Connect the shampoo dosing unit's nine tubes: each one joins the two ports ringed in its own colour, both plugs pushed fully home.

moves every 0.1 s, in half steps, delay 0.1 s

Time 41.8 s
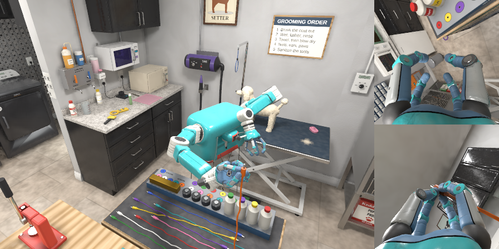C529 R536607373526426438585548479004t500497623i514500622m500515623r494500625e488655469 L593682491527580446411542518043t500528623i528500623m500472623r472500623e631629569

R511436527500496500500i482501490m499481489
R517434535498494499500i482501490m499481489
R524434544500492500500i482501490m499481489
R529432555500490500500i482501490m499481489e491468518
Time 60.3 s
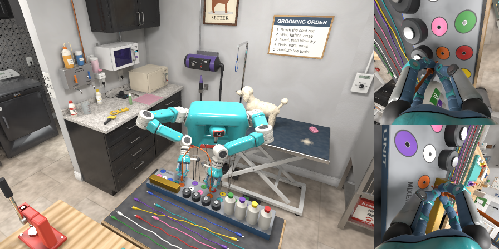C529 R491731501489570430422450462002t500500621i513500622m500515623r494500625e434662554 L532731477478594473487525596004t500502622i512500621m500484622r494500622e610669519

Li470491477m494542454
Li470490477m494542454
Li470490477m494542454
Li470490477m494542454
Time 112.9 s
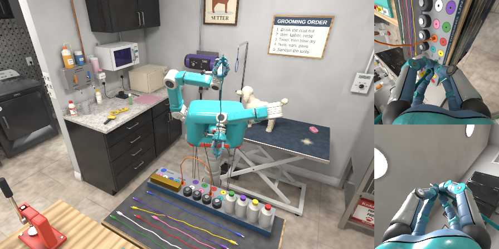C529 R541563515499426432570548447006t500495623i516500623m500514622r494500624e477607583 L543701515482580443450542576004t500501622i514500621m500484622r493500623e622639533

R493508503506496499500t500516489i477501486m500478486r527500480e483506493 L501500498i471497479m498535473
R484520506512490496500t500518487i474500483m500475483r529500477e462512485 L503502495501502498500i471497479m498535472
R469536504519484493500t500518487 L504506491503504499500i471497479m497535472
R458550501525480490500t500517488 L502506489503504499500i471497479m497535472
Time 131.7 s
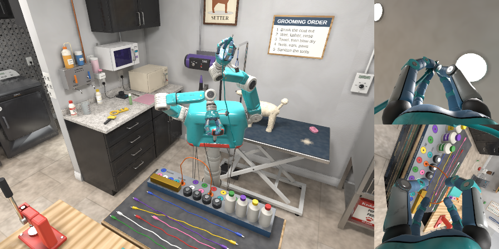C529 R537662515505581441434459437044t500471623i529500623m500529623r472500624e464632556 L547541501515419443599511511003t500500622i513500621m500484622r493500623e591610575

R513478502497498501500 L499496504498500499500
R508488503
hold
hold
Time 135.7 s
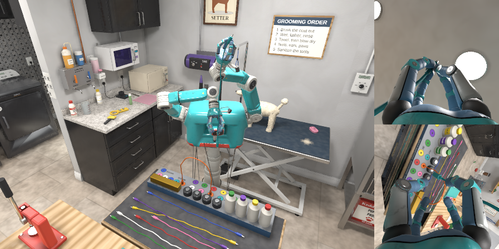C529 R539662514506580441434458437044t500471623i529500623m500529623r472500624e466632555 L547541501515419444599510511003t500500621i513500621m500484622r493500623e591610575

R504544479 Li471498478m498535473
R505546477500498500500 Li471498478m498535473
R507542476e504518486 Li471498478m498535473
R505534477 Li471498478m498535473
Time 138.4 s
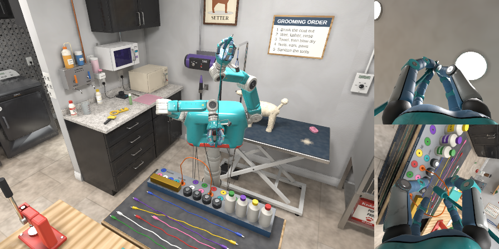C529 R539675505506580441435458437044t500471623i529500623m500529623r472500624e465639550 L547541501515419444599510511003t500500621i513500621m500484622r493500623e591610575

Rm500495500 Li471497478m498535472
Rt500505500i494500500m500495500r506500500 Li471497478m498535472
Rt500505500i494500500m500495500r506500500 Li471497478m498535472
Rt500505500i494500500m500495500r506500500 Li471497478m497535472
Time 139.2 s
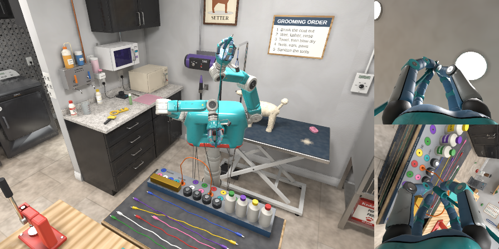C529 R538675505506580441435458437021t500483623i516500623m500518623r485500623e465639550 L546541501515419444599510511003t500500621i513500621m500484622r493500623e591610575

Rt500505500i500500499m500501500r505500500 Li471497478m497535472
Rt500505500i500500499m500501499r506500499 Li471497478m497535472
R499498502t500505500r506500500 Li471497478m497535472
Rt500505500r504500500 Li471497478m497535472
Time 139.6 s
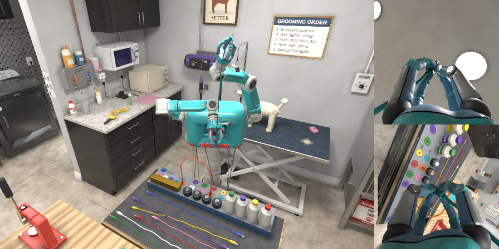C529 R538675505506580441435458437015t500489623i516500623m500518623r490500624e464639550 L546541501515419444599510511003t500500621i513500621m500484622r493500623e591610575

Rt500505500r500500499 Li471497478m497535472
Rt500505500 Li471497478m497535472
Rt500503498i494500497m500495498r508500496 Li471497478m497535472
Rt500512491i480500489m500480490r522500487 Li471497478m497535472
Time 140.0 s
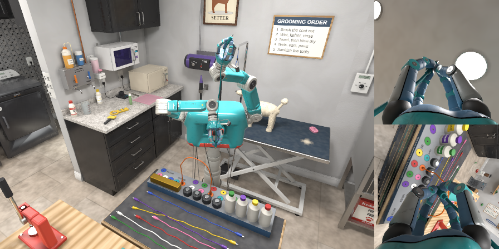C529 R538675505506580441435458437012t500493624i516500623m500518623r491500623e464639550 L547541501515419444599510511003t500500621i513500621m500484622r493500623e591610575

Rt500520484i470500479m500470480r532500476 Li471497478m497535472
Rt500521484i470500479m500469478r532500474 Li471497478m497535472
Ri471500479r531500474 Li471497478m497535472
Ri471500479r531500473 Li471497478m497535472
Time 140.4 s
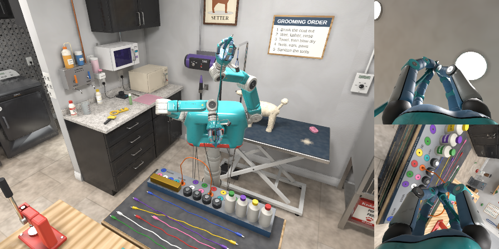C529 R538675505506580441435458437007t500495622i513500622m500516622r494500622e464639550 L547541501515419444599510511003t500500621i513500621m500484622r493500623e591610575

Rt500520484i470500478m500469477r532500472 Li471497478m497535472
Li471497478m497535472
Rt500521483i469500477m500468476r533500471 Li471497478m497535472
Ri469500476m500467475r533500470 Lt500479482i473496480m497534474r532500471
L501496503t500482486i477496485m496530479r528500477
Rt500521483 L501494503t500484488i480496487m496528482r526500480
Lt500485489i481496489m496526483r524500482
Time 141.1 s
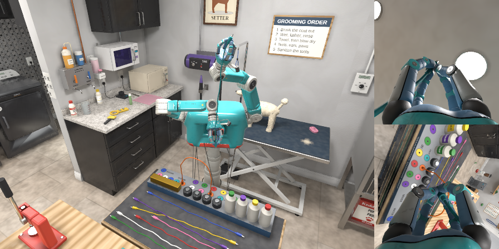C529 R538675505506580441435458437007t500495621i513500622m500515622r494500622e464639550 L547541501515419444599510511003t500500622i513500621m500484622r493500623e591610575

Lt500486490i483496490m496525485r523500484
L501496503t500486491i484496491m496523486r522500485
Lt500487491i484496491m496523486r521500485
Li485496492m496522487r521500486
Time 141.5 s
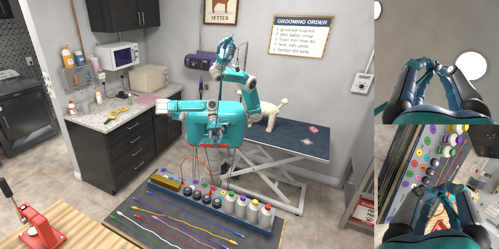C529 R538675505506580441435458437007t500495621i513500622m500515622r494500622e464639550 L547541501515419444599510511004t500501622i514500621m500484623r493500623e591610575

Rt500522482i468501475m499466473r534500468 Lt500487491i485496492m496522487r520500486
R501496503t500528474i461500463m500460462r540500455 Li485496492m496521487
R501494503t500528473i461500462m500459460r540500453 Lt500487492i485496492m496521488
Li486496492m496521488r520500487
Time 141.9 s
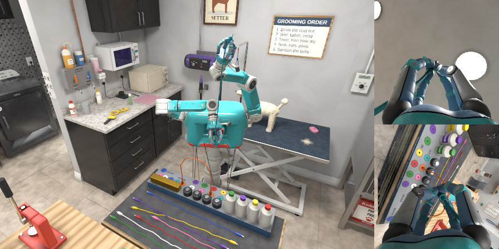C529 R538675505506580441435458437006t500496621i512500621m500515622r494500622e464639550 L547541501515419444599510511004t500501622i514500622m500484623r493500623e591610575

Li486496492m496521488
Li486496493m496521488
Ri461501462 Li486496493m496521488
Ri461501462 Li486496493m496521488
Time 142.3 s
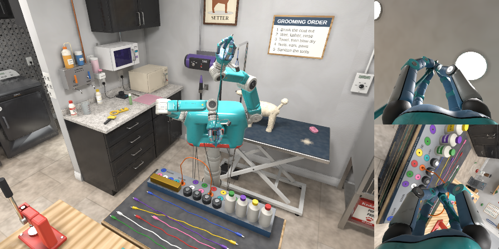C529 R538675505506580441435458437006t500496621i512500621m500515622r494500622e464639550 L547541501515419444599510511004t500501622i514500622m500484623r493500623e591610575

R495502504500502500500i461501462m499459459 L503508499502500504500i485496492m496521488
R488508507500504500500i461501462m499459459 L507524497506500509500i485496492m496521488
R483514508503506499500i461501462m499459459 L512546496512500515500i485496492m496521488
R482518510503508499500i461501462m499459459 L519566493516500523500i485496492m496521488
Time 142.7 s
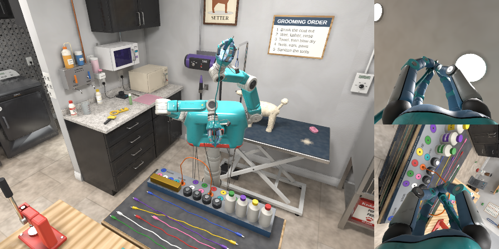C529 R536676506505580441434458438006t500496621i512500621m500515622r494500622e463640551 L548545500518421441598515511004t500501622i514500622m500484623r493500623e592609576

R478524512503510499500i461501463m499459459 L522582488522500529500i485496492m496521488
R471530515503510499500i461501463m499459459 L524594485526500534500i485496492m496521488
R466532516506512499500i461501463m499459459 L523600487526500536500i485496492m496521488
R466534516506512499500i461501463m499459459 L522602485526500536500i485496492m496521488
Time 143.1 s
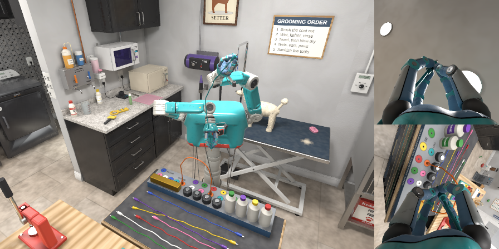C529 R531683508501582443429460442006t500496621i512500621m500515622r494500622e458642551 L553565497534439429593534515004t500501622i514500622m500484623r493500623e594608576

R465538517506514499500i461501463m499459459 L522602485528500538500i485496492m496521488
R462540518507514497500i461501463m499459459e474510507 L520602487528500538500i485496492m496521488
R462538518507514497500i461501463m499459459e471510507 L518604488528500538500i485496492m496521488
R462538518506514499500i461501463m499459459 L515602488530500539500i485496492m496521488
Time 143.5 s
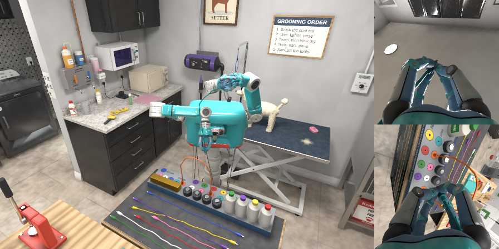C529 R522692512497585447423464448006t500496621i512500621m500515622r494500622e452645552 L558589494548467419580554525004t500501622i514500622m500484623r493500623e596609572

R461540515507514500500i461501463m499459459 L515600488530500539500i485496492m496521488
R461540515508514498500i461501463m499459459 L512598489528500538500i485496492m496521489
R461540515508514498500i461501463m499459459 L509598489528500538500t500488492i485496492m496520489
R461538515507512500500i461501463m499459459 L505596492529500536500i485496492m496520488
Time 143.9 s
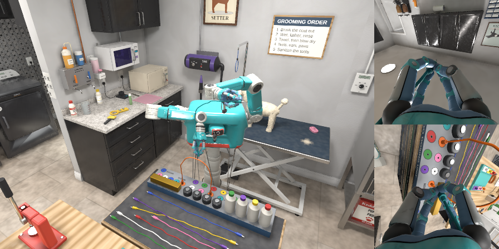C529 R514701515492587452417468455006t500496621i512500621m500515622r494500622e446649553 L561613491553500415562568539004t500501622i514500622m500484623r492500623e600612565

R461538512507512500500i461501463m499459459 L504596491528500538500i485496492m496520488
R460538510507514497500i461501463m499459458 L503596492528500538500i485496492m496520488
R458538506507514497500i462501463m499459458 L500598493528500538500i485496492m496520489
R456536505507512500500i462501463m499459458 L498598492528500538500i485496492m496520489
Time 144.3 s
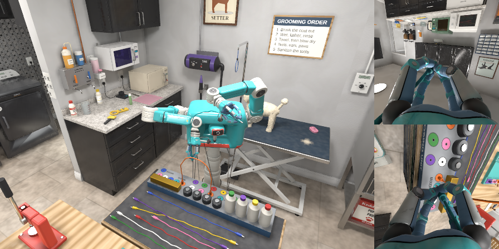C529 R505711518489590458412471462006t500496621i512500621m500515622r494500622e439654555 L562636489548533419541573554004t500501622i514500622m500484622r492500623e605616556

R458536501507512500500i462501463m499459458 L496600492528500538500i485496492m496520489
R460534495506512499500i462502463m499459458 L496602492528500538500i485496492m496520489
R459534490506510499500i462502464m499459458 L493602493528500538500i485496492m496520489
R460532488506510499500i462502464m499459458e480514513 L490604493528500538500i485496492m496520489
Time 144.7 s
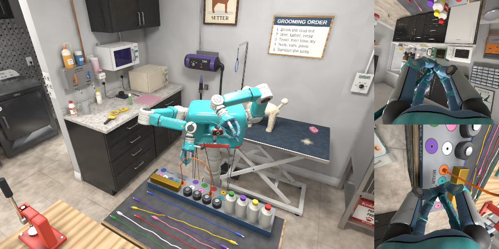C529 R495719517486592463409473468006t500496621i512500621m500515622r494500622e433660557 L560660487535562429520568570004t500501622i514500622m500484622r492500623e611623546

R464528486506508499500i462502464m499459458 L490606493527502535500i485496492m496520489
R472524481504506501500i462502464m499459458 L490604493526502534500i485496492m496520489
R475522479503506499500i462502464m499459458 L488604492524500533500i485496492m496520489
R479520481503504499500i462502464m498459458 L487606491524500533500i485496492m496520489
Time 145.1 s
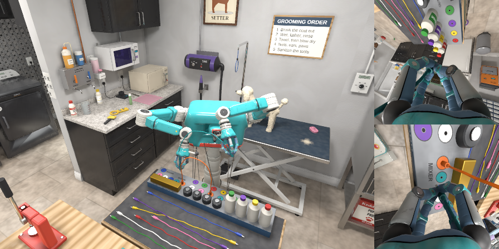C529 R488726513484593468407475473006t500496621i512500621m500515622r494500622e431663559 L557684486515582444504556583004t500501622i514500622m500484623r492500623e619634536

R480518482i462502464m498459458 L483604489522500531500i485496491m496520489e524558463
R486514481500502500500i462502464m498459458 L482606488522500529500i485496491m496520489
R488510485500504500500i462502464m498459458 L479600484518502527500i485496491m496520489
R492508487i462502464m498459458 L480594480518502524500i485496492m496520489
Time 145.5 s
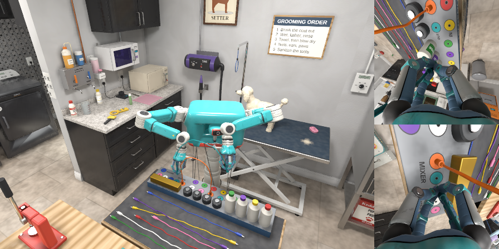C529 R484730509484594470406476474006t500496621i512500621m500515622r494500622e430665559 L553709484496591460492540591004t500501622i514500622m500484623r492500623e623648528

R493506488i462502464m498459458 L481580478516500520500i485496492m496520489
R494506491i462502464m498459458 L480568475511500517500i485496492m496520489
R497502498501500498500i462502464m498459458 L482552476507500512500i485496492m496520489
Ri462502464m498459458 L484542477506500509500i485496492m496520489
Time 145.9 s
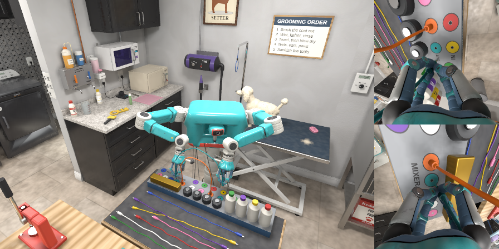C529 R482732506484594470406476475006t500496621i512500621m500515622r494500622e430666559 L548726479482594469487529595004t500501622i514500622m500484623r492500623e622662523

R499496502i462502464m498459457 L488528482504500508500i485496492m496520489
Ri462502464m498459457 L493518486i485496492m496520489
Ri462502464m498459457 L496508492501500503500i485496492m496520489
Ri462502465m498459458 Li485496492m496520489
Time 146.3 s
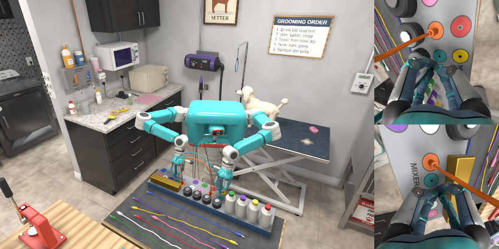C529 R482732506484594470406476475006t500496621i512500621m500515622r494500622e430666559 L545733474478594472486525596003t500501622i514500622m500484623r492500623e620667522

Ri462502465m498459458 L499496502500500500500i484496492m496520489
Ri462502465m498459457 Li484496492m496520489
Ri462502465m498459457 Li484496491m496520489
Ri462502465m498459457 L502498501i484496491m496520489
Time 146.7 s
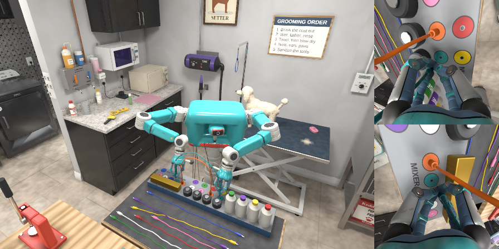C529 R482732506484594470406476475006t500496621i512500621m500515622r494500622e430666559 L545733474478594473486525596004t500501622i514500622m500484623r492500623e620667522

R503506502i462502465m498459457 L503506502501500503500i484496491m496520489
R508516503499500502500i462502465m498459457 L507516504503500507500i484496491m496520489
R508520503i462502465m498459457 L507520504504500508500i484496491m496520489
R506518502i462503465m498459457 L504516501i484496491m496520489
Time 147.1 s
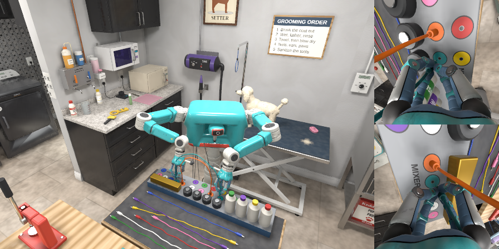C529 R483735506483594470406476475006t500496621i512500621m500515622r494500622e431668557 L546735475475593474485523596004t500501622i514500622m500484623r492500623e622669522

R501512503i462503465m498459457 L502510501i484496491m496520489
R496506502i461500460m500460461 L500506500i484496491m496520489
R496504502 L501504498i484496491m496520489
R497504501 L503504499i484496491m496520489
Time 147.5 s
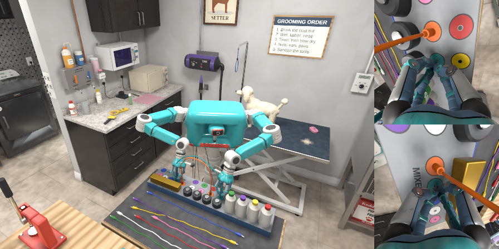C529 R483738506483594470406475475006t500496621i512500621m500515622r494500622e430670557 L546738474474593475485522596004t500501622i514500622m500484623r492500623e622671522

R499506502 L502504501i484496491m496520489
R499510502 L499504502502500501500i484496491m497520489
Li484496491m497520489
R499510502i461500461 Li484496491m497520489
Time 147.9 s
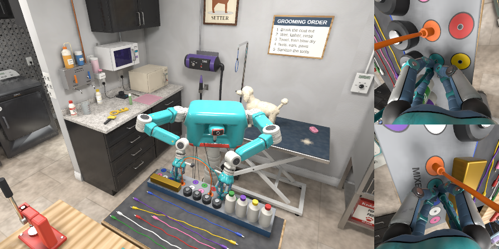C529 R483738506483594469406475475006t500496620i512500621m500515622r494500622e430670557 L546739474473593475485522596003t500501622i514500622m500484623r492500623e622672521

L500502500i484497491m497520489
Li484497491m497520489
Li484497491m497520489
Li484497491m497520489
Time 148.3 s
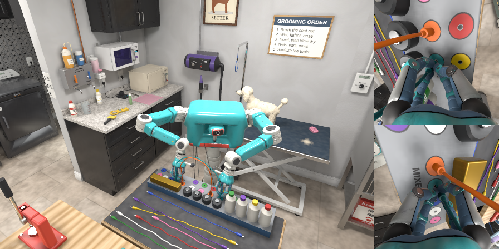C529 R483738507483594469406475475006t500496620i512500621m500515622r494500622e430670557 L547739474473593475485522596003t500501622i514500622m500484623r492500623e622672521

L500506500i484497491m497520489
L500512500i484497491m497520489
L499514502i484497491m497520489
L499516502i485497491m497520489
L500516500i485497491m497520489
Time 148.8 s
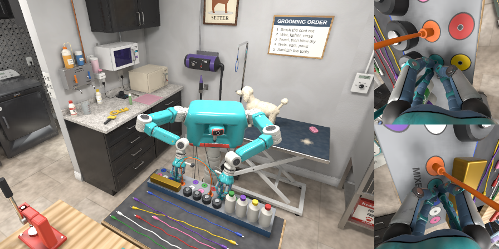C529 R483738507483594469406475475006t500496620i512500621m500515622r494500622e430670557 L546740474473593475485522596003t500500622i514500622m500484622r492500623e622673521

Li485497491m497520489
Li485497492m497520490
Li485497492m497520489
Li485497492m497520489
R499506502 Li485497492m497520489
R499498502 Li485497492m497520489
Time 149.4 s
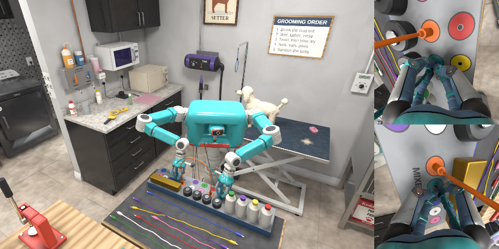C529 R483738507483594469406475475006t500496620i512500621m500515622r494500622e430670557 L546741474473593475485522596003t500500622i514500621m500484622r492500623e622673521

R502494501502502501500 Li485497492m497520489
R508492498501502506500 Li485497492m497520489
R508494498501500506500 Li485497492m497520489
R503500499 Li485497492m497520489
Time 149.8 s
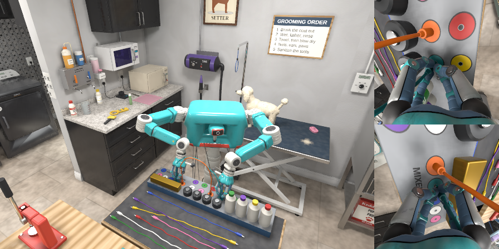C529 R484738507481593470407473476006t500497620i512500621m500516622r494500622e432670556 L546741474473593475485522596003t500500622i514500621m500484622r492500623e622673521

R496504499 Li485497492m497520489
R494506501 Li485497492m497520489
R497508501 Li485497492m497520489
R499512502 Li485497492m497520489
